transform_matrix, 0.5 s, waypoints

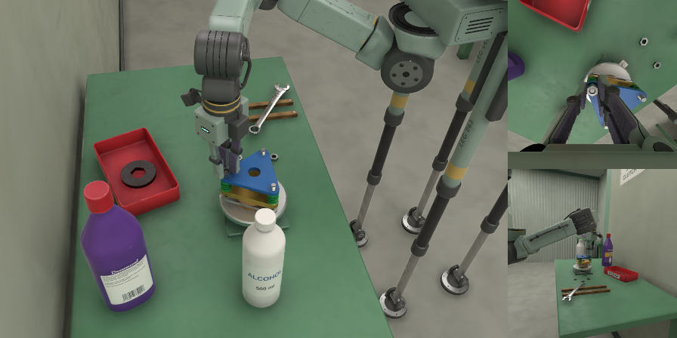R 691 148 143, 0 0 -100, -83 -56 0, 17. Base. Camera 847 765 816, -22 -64 -73, -95 31 2
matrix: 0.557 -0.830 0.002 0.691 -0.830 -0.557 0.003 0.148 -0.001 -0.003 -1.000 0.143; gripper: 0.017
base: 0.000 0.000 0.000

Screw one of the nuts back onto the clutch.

matrix: -0.163 -0.987 0.000 0.688 -0.987 0.163 0.003 0.146 -0.003 0.000 -1.000 0.142; gripper: 0.012
